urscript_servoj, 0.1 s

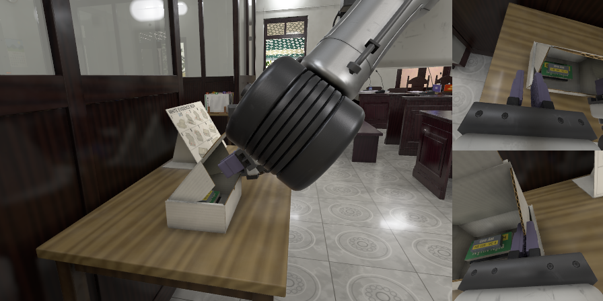R joints 15 26 -73 100 -61 -71 101, 425 -90 888, 98 -5 -17, -6 -100 -5, 2. L joints 42 46 -98 134 -18 -90 97, 368 161 970, 81 1 -58, 2 -100 1, 16. Torso joints 481. Base. Camera 225 758 1172, 23 -94 -26, -97 -23 -3
servoj([0.2538, 0.4602, -1.2776, 1.7524, -1.0687, -1.2435, 1.7568]) # right
rq_move(249) # right
servoj([0.7366, 0.7969, -1.7133, 2.3313, -0.3117, -1.5759, 1.6953]) # left
rq_move(211) # left
set_torso([0.481])
set_base([0.000, 0.000, 0.0000])

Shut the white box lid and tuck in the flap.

servoj([0.2525, 0.4582, -1.2769, 1.7492, -1.0672, -1.2461, 1.7561]) # right
rq_move(246) # right
servoj([0.8583, 0.8910, -1.7627, 2.3444, -0.2136, -1.4584, 1.4910]) # left
rq_move(118) # left
